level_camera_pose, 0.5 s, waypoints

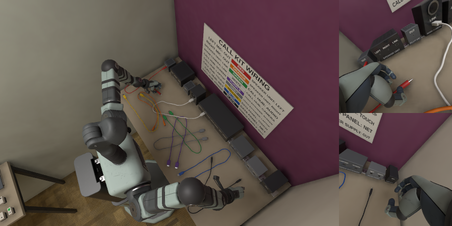R 216 1204 121, -1 98 22, 100 -1 7, 11, tips 14 23 90, 15 56 91, 6 37 62, -8 34 55. L -208 1386 817, 22 95 -22, -69 0 -72, 14, tips 14 -21 91, 14 -57 91, 5 -37 63, -9 -34 55. Base. Camera 1411, -8 91 42, 100 9 0
R554801280499598522600499507011t500500500i500500500m500500500r500500500 L448846454522595478431500428014t500500500i500500500m500500500r500500500 B500500500

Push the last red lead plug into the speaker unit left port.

L450855453522595479429500429014t499499500i500501500
